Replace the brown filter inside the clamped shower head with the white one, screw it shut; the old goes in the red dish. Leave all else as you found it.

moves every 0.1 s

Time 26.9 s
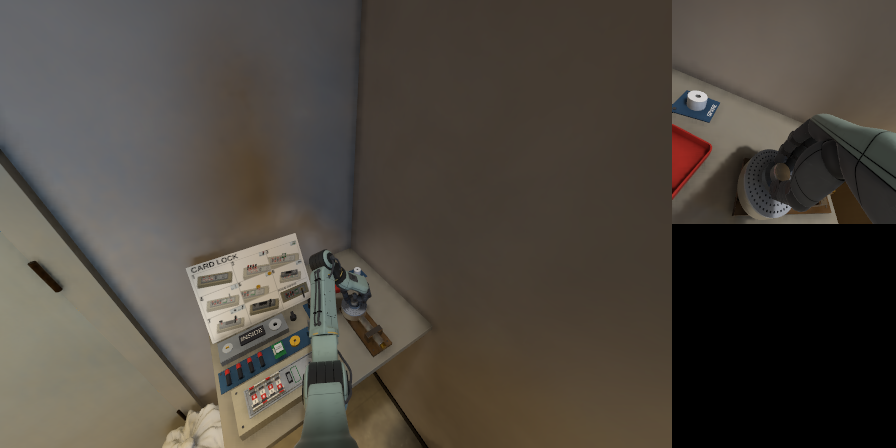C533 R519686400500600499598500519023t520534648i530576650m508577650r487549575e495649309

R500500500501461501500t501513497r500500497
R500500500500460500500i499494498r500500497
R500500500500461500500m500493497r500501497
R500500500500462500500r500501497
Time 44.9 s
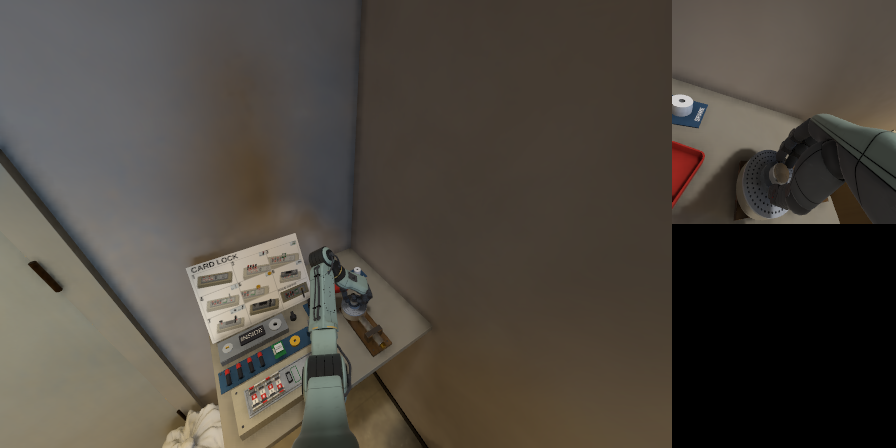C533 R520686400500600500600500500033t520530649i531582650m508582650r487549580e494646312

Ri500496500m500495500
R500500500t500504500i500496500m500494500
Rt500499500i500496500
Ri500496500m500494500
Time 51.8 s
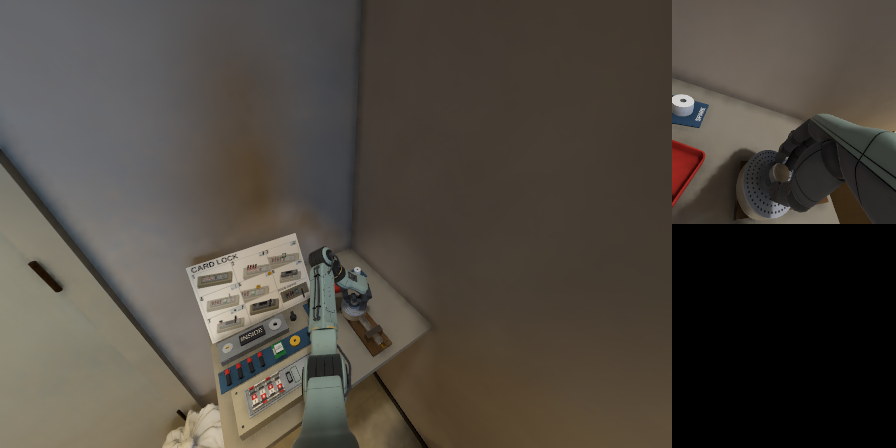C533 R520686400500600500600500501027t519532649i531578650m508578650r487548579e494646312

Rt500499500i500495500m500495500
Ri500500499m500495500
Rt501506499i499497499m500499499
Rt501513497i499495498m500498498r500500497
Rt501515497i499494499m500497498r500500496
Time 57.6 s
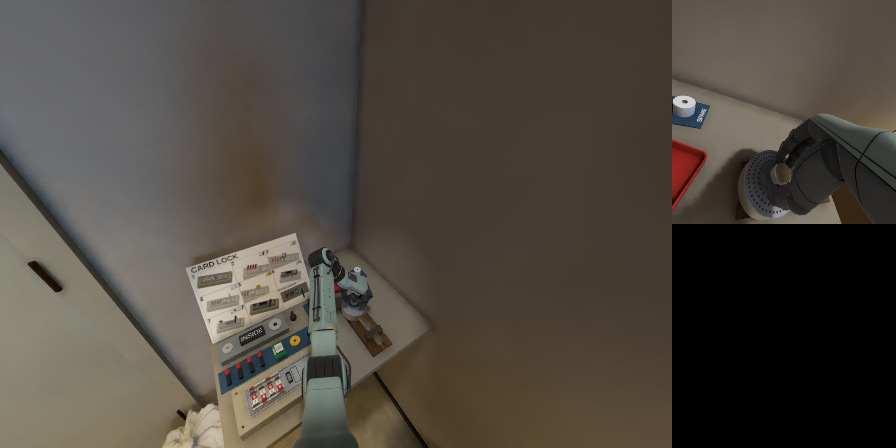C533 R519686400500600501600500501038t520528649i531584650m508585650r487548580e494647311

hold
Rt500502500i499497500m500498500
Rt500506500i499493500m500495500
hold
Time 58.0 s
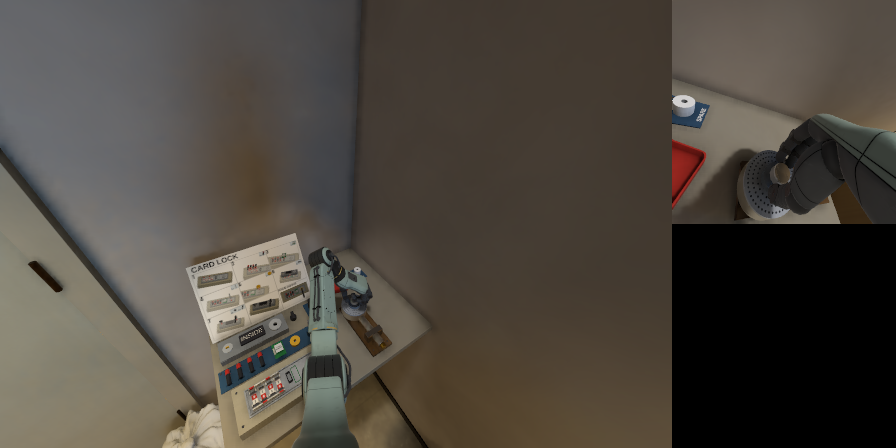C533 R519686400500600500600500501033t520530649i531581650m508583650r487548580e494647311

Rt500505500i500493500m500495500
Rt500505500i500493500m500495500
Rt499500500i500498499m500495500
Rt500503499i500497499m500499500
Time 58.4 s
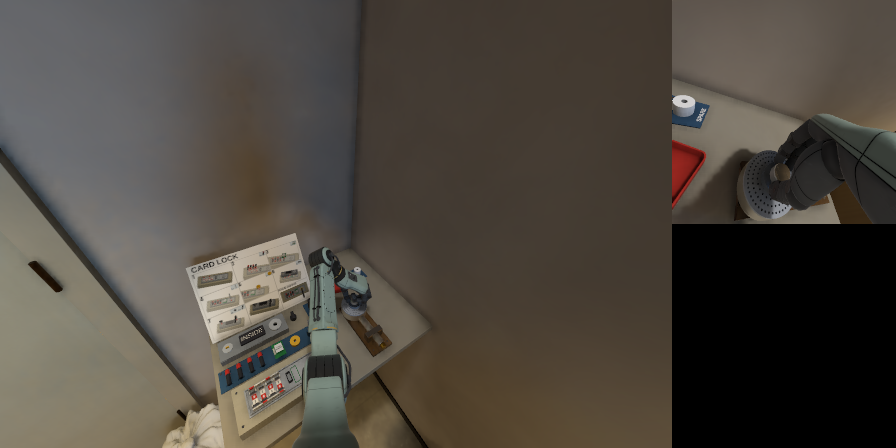C533 R519686400500600500600500501025t520533649i531576651m508578650r487548580e494647312

Rt500509497i499495498m500498498r500500498
Rt501514496i499493498m500496497r500500496
Rt501511497i499494498m500496498
R500499500500497500500r500500496
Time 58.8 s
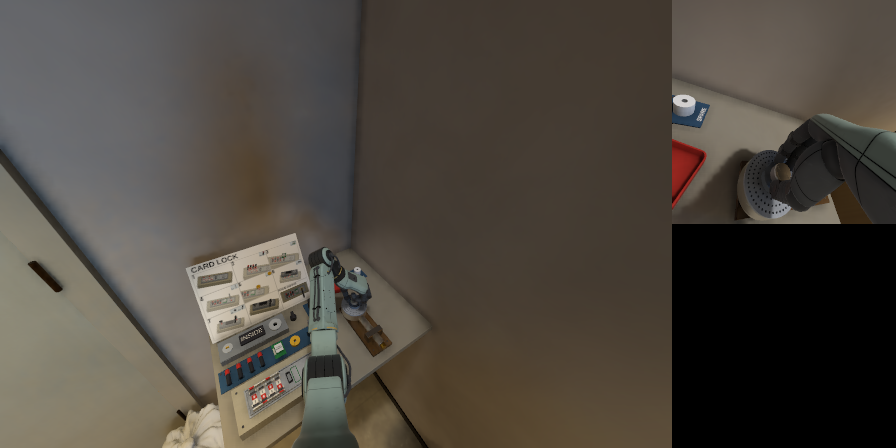C533 R519686400500600500600500502023t520534648i531575650m508578649r487548576e494647311

R500499500500483501500r500500497
R500499500500468501500t500510498i499494499m499495499r500500497
R500499499500462500500t500511498i499493499r500500497
R500499499500460500500t501513497i499492498m500494498r500501497
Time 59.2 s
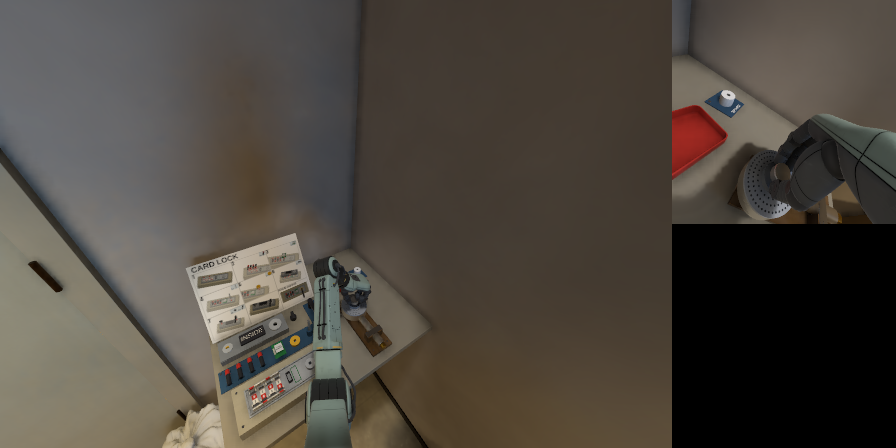C533 R519686400500600499588500548023t520535649i531575651m508578650r487548572e497654302

R500500499500461500500t500514497r500501497
R500500499500462501500t500514496r500501497
R500500499500462501500
R501500500501463501500r500501498
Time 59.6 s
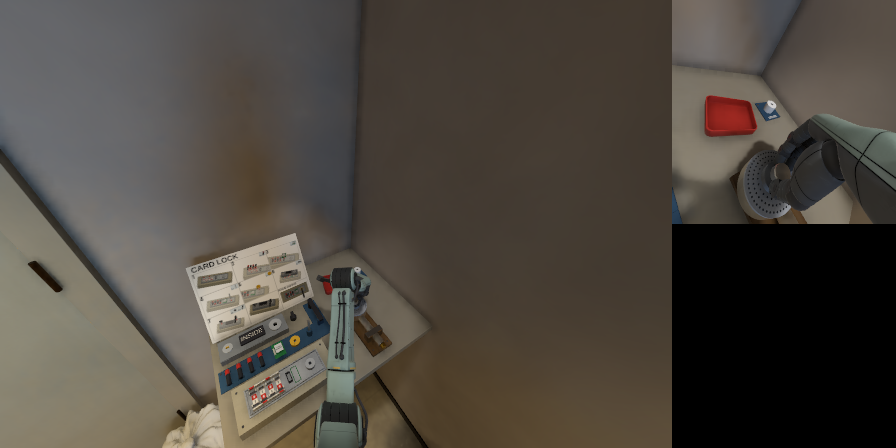C533 R519686400501600499546500589022t520535649i531575650m508577649r487550569e502661293

R501500500500464501500
R501500500500464501500
R501500500500464501500r499502499
R501499500500464501500
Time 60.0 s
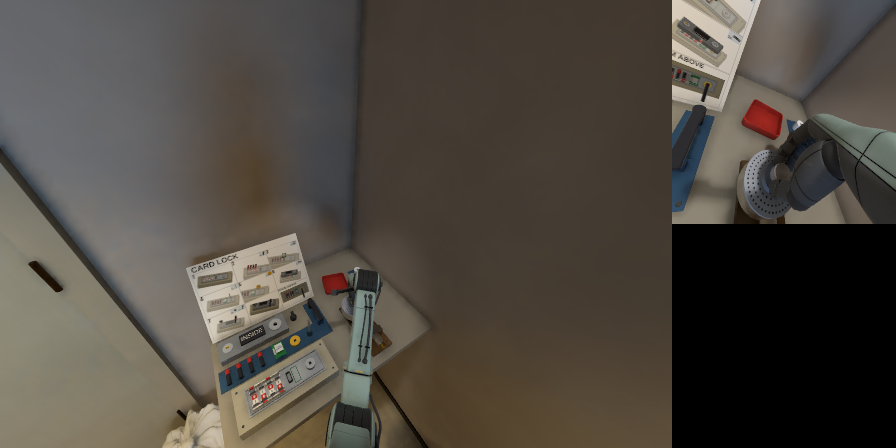C533 R519686400501600500492500600022t520535649i531575650m508577649r486551567e509661292

R501499500499463501500
R501500500499463501500
R501500500499463501500
R501499500499462501500
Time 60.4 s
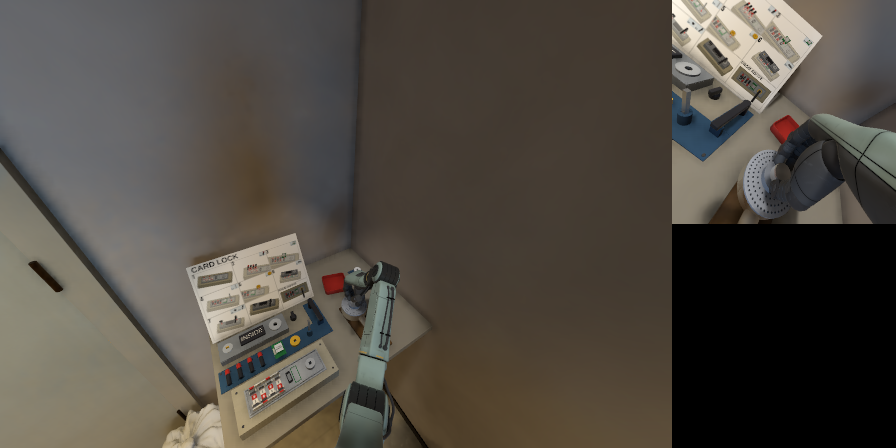C533 R520686400502600500440501580022t520535649i531575650m508577649r486552567e516655299

R501499500499460501500
R501499500499461501500
R500499501499463501500
R500499500499467501500
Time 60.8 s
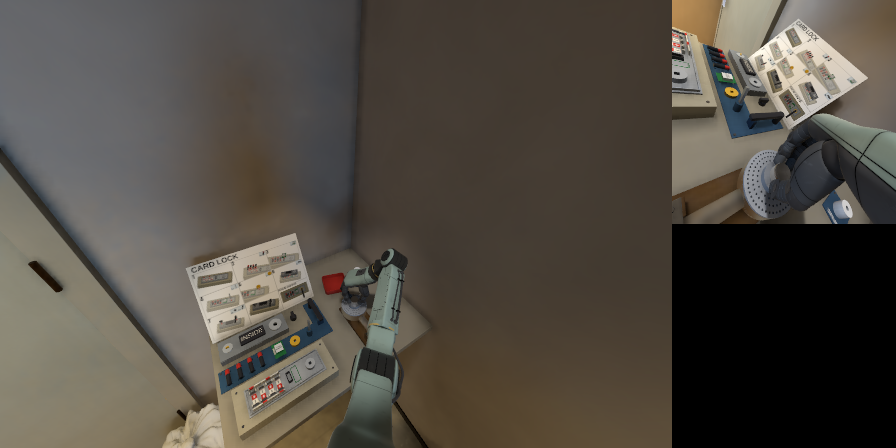C533 R520686400500600501406500533022t521535649i531575650m508577649r486552567e523643312

R500499500499480500500
hold
hold
hold
Rt500507498i499496499m500497499
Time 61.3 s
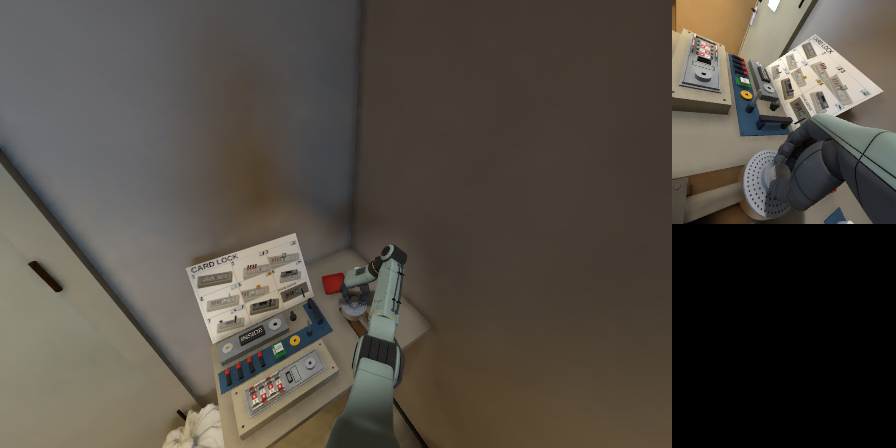C533 R520686400500600501403500522022t521535649i531575650m508577649r486552567e524637317

Rt501500500i500499500m500499500
R500499500500502500500t500499500i500501500m500501500
R500499500500506500500
R500500500500518500500t499500500i500501500m500501500
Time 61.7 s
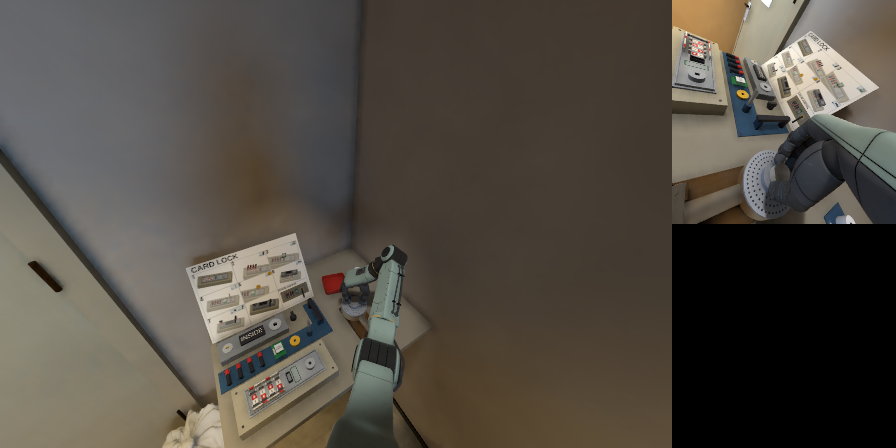C533 R520686400500600500405500530026t521532649i531577650m508579649r486552567e524638316

R500500500500529500500t500499500i500501500m500501500
R500500499500535500500t500496500i500505500m500505500r500500501
R500500500500538500500t500494499i499509499m500506500r500498505
R499500500500538500500t499496500m500504500r500499506
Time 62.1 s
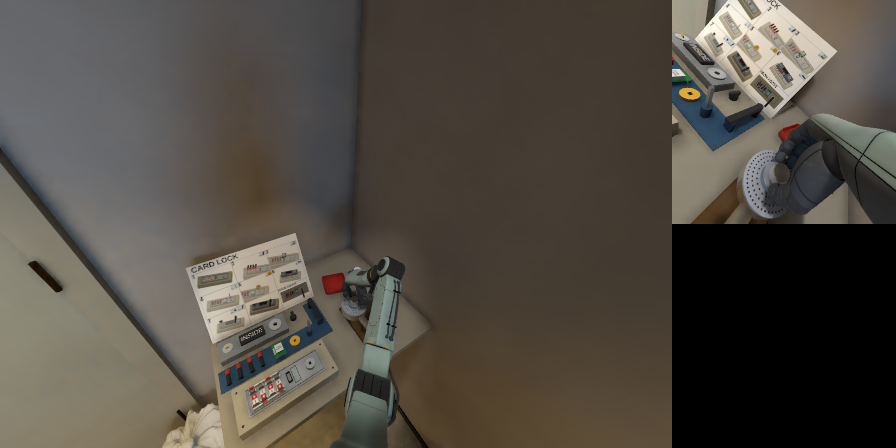C533 R520685400500600500435500576036t520528648i531583650m508584649r486551570e519651304

R499500500500537500500t499499500i499504500r500499506
R500501499500537499500r501499506
R500501499500537499500i500499500r501499505
R499500500500536499500r501498505
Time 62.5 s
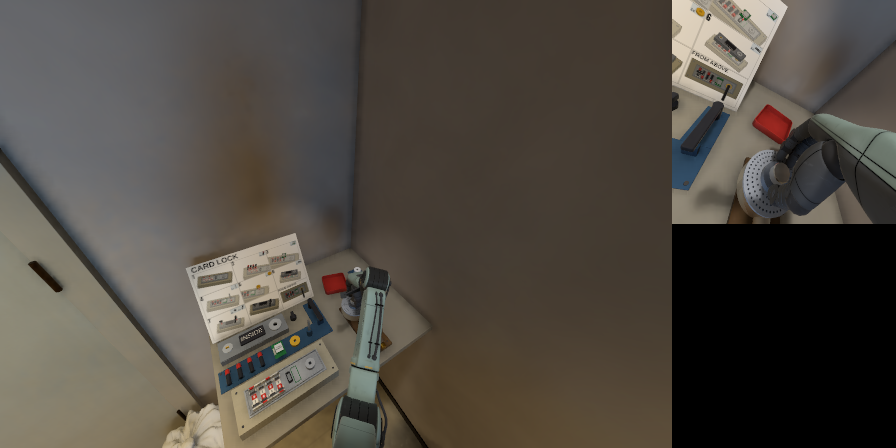C533 R520685400500600500486500599038t520528649i530585650m508584649r487550577e512659294

R499500500500535499500r500499503
R499501500500535500500
R499501501500536500500
R500501500499536499500
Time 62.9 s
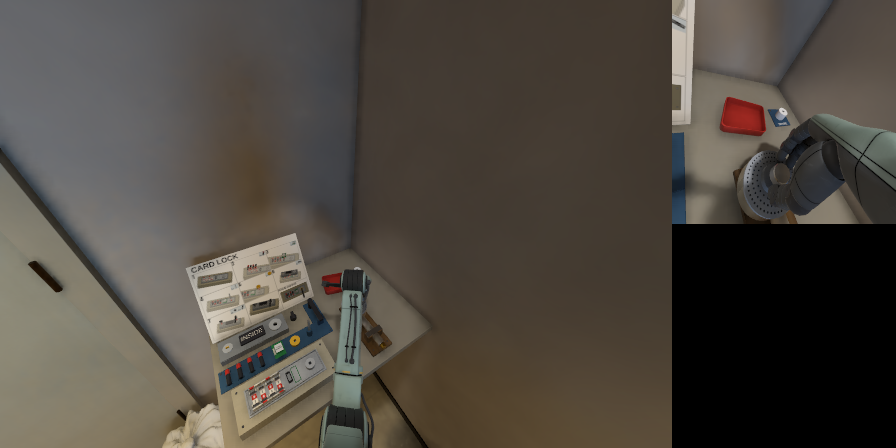C533 R519685400499600500540500592038t520528649i531585650m508584649r487549579e505661291

R500500500499536499500
R499500501499537499500
R499501501499538499500
R499501500499538499500
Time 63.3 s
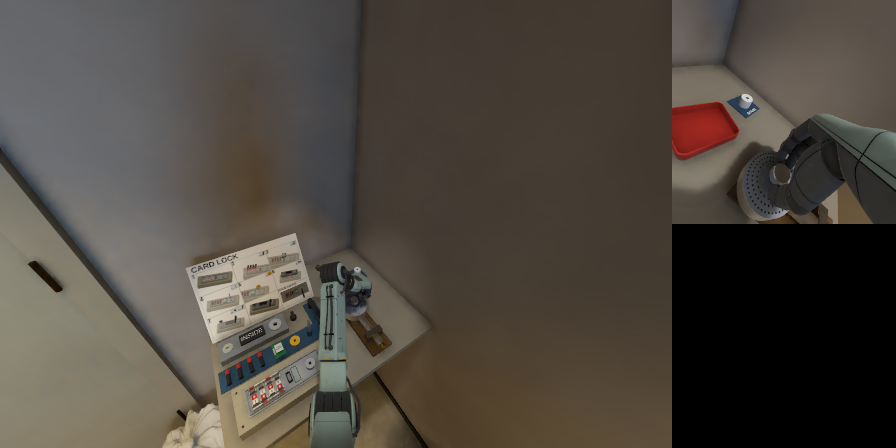C533 R519685400499600501583500555038t520528649i531585650m508584649r487549579e499658297

R499500500499539499500
R499500500499539500500
R500500500499537500500
R500499500498523499500
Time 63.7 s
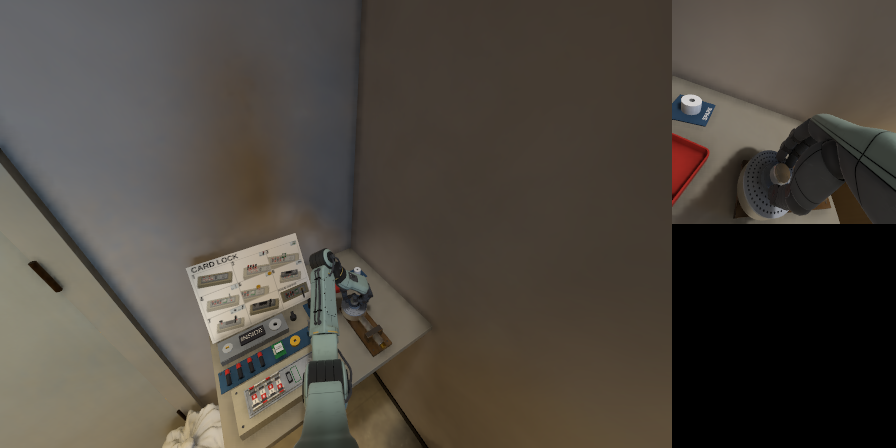C533 R519685400500600501600500503038t520528649i531585650m508584649r487549579e495648310

hold
hold
hold
Rt500502500i500499500m500499500
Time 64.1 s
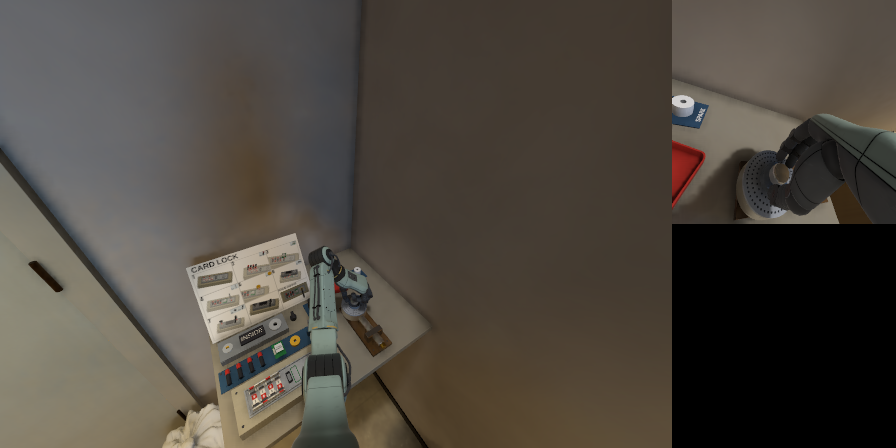C533 R519685400500600500600500501038t520528649i531585650m508584649r487549579e494646312

Rt500505500i500496500m500496500
hold
Rt500505500i500496500m500496500
Rt500504500i500496500m500496500
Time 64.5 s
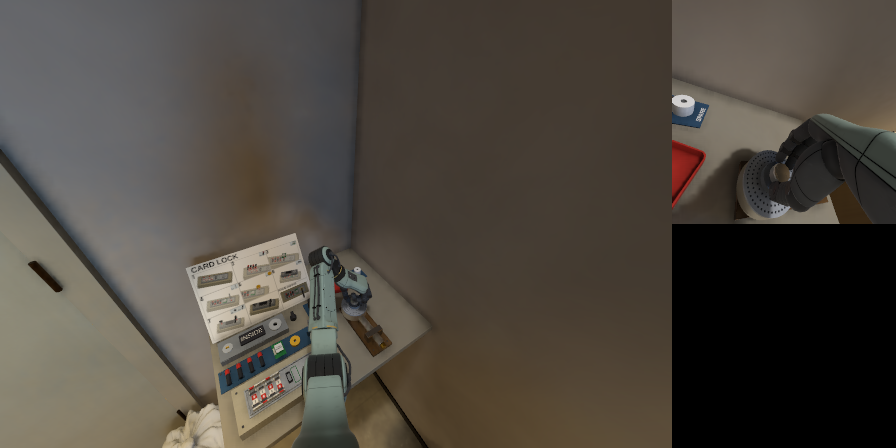C533 R519685400500600499600500501028t520533649i531580650m508580649r487549579e494646312

Rt500499500i500496500m500496500
Ri500496500m500495500
Rt500502500i500501500m499500500
Rt500508498i500499499m500499499r500500499
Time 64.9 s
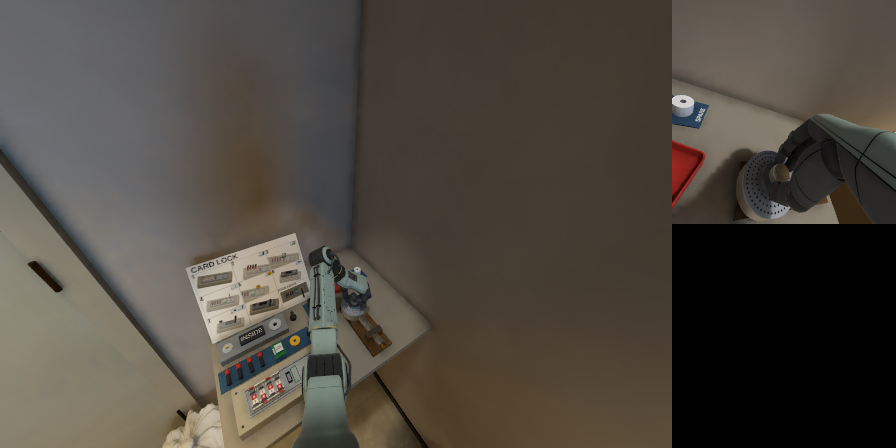C533 R519685400500600499600500501027t520532649i531578650m508578650r487549579e494646312

Rt501513497i499496499m500497498r500500496
R500500500500498500500t501515497i499494499m500495498
R501500500500484500500t501513497m500494498r500500496
R501500500500469501500r500500497
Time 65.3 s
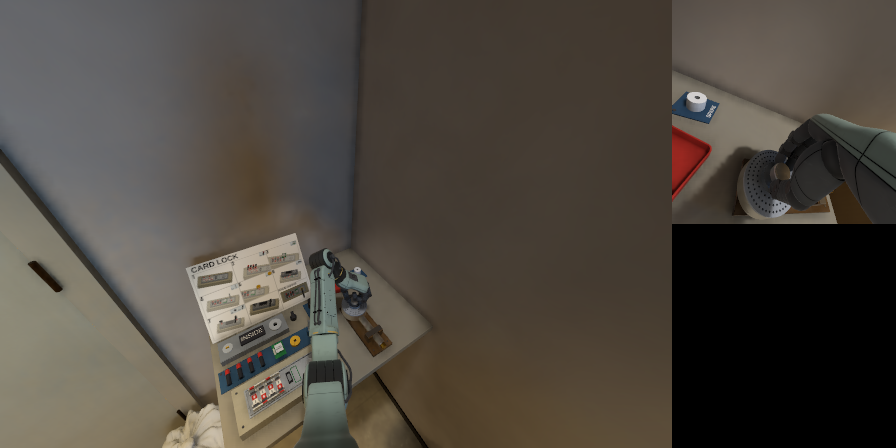C533 R519685400500600499598500518024t520535649i530577650m508578649r487549575e495649309

R501500499501463501500r500500497
R501500500501462500500t500512497r500501497
R500500500500462500500r500501497
R500500500500462500500
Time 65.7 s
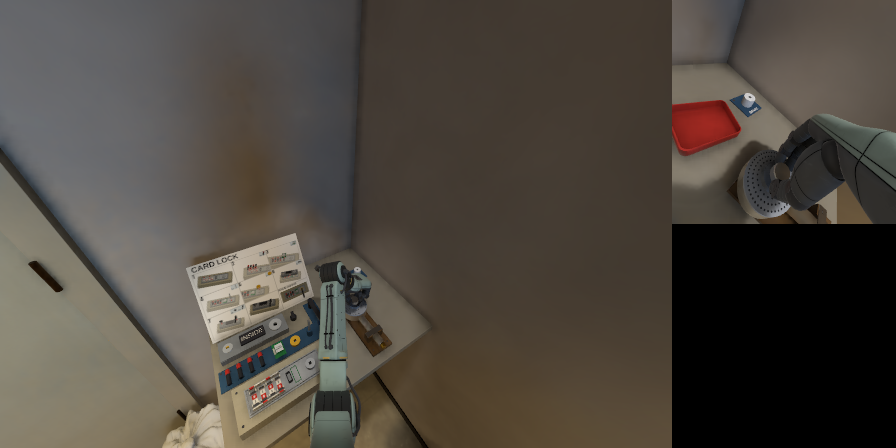C533 R519685400500600498573501569024t520535649i530577650m508577650r487550571e499658298

R501500500501462500500r500501497
R501500500501463500500
R501500500501464501500
R500500501500464501500r500501498
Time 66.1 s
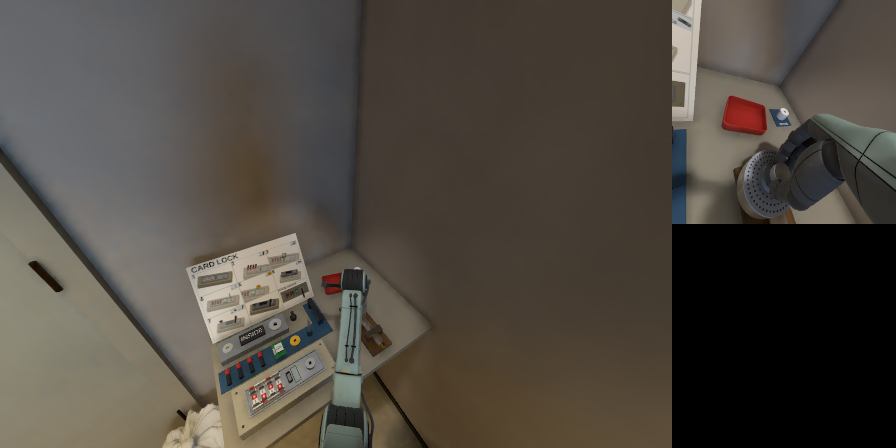C533 R520685400501600499524501597024t520535649i530577650m508577650r487551569e505661292

R500500501500464501500
R500500501500463501500
R500500501500463501500
R500500501500463501500
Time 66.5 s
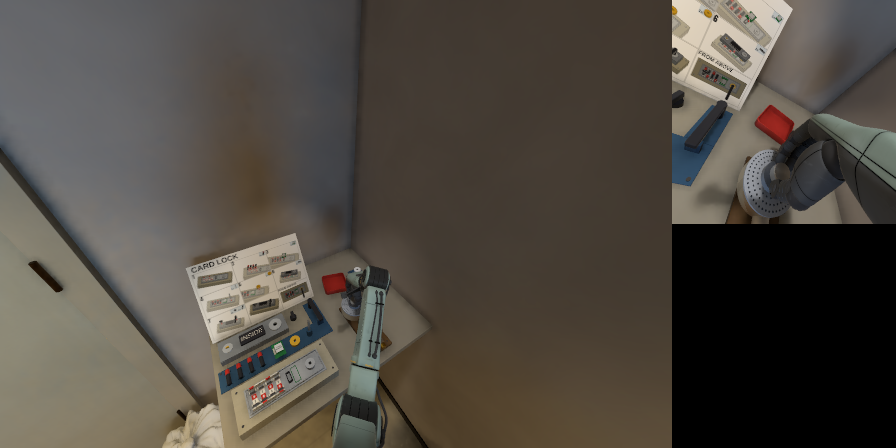C533 R519685400501600499469501595024t520535649i530577650m508577649r487551567e512659295

R500500501500462501500
R500500501500461501500
R500500501500462501500
R500500500500462501500
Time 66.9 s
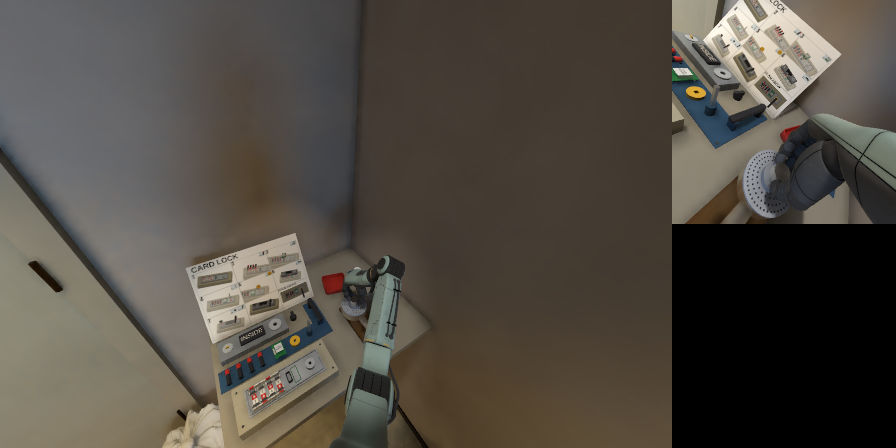C533 R520685400501600500421501562024t520535649i530577650m508577649r487551567e519650305

R500500500500463501500
R500500501499464501500
R499499500499473500500
R499499500499488500500
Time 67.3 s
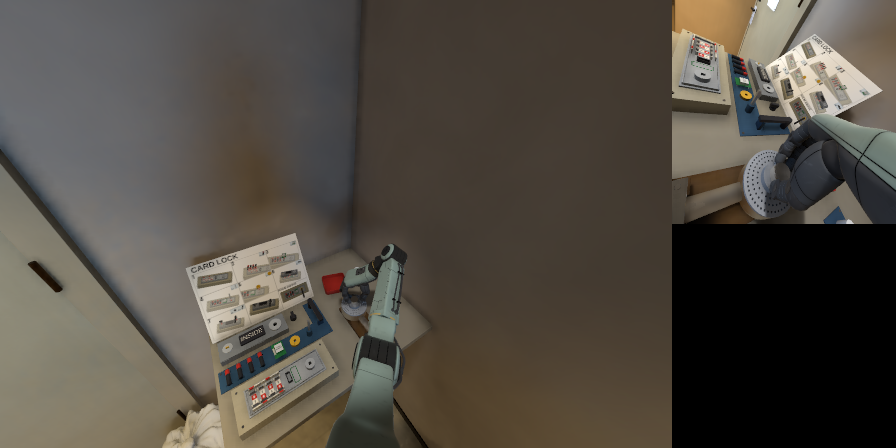C533 R520685400501600501402501521024t520535649i530577650m509577650r487551567e524637316

hold
hold
hold
hold
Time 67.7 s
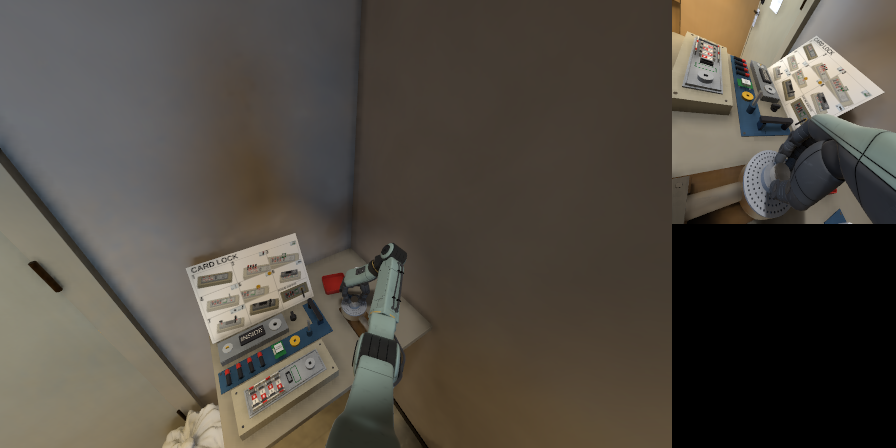C533 R520685400501600500402501521024t520535649i530577650m509577649r487551567e524636318

R499496500
R499491500
R500486501500506500500
R501483502500512500500
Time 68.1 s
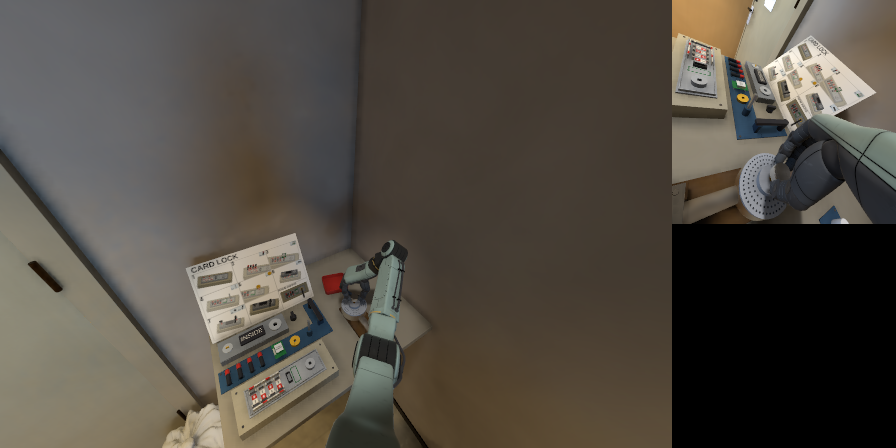C533 R520680400501600500404501527023t520535649i530577650m509578650r487551567e524637317

R504483504500515500500
R506484507500517500500
R509486511500518500500
R511489514500518500500
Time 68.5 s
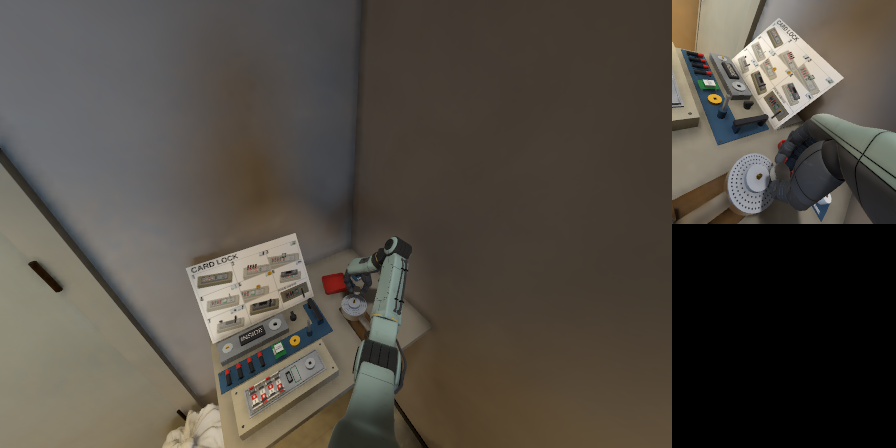C533 R523674404501600500414501551023t520535649i530577650m509578650r487551567e524639315

R511491515500518500500
R511493515501518500500
R512495516501518500500
R513496516501518500500
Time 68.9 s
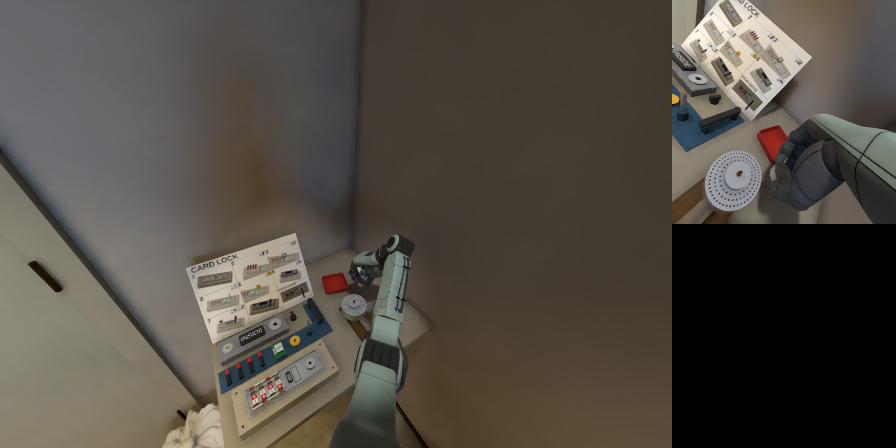C533 R528671411500600500432500573023t520535649i530577650m509578650r487551567e525638315

R513497516500517499500
R512498517500517499500
R512498517501518500500
R512499516501518500500
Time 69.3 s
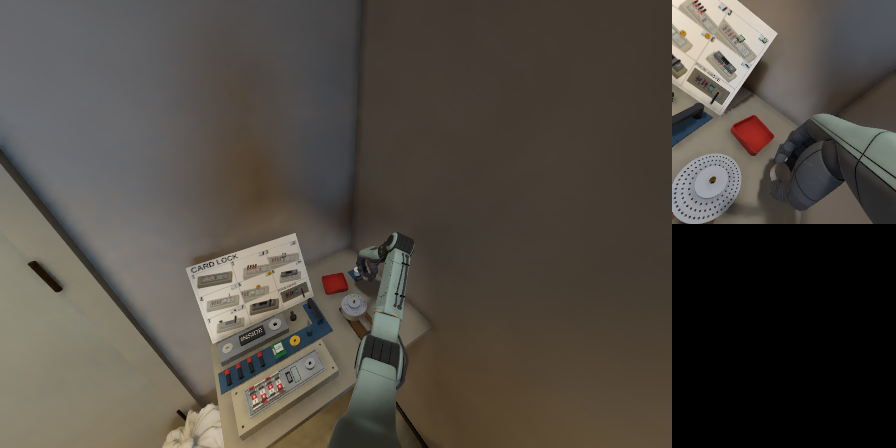C533 R534670419500600500454500589023t520535649i530577650m509578650r487551567e525637316

R512500516500518499500
R512500516500517499500
R511500515501516499500
R509501512501514499500
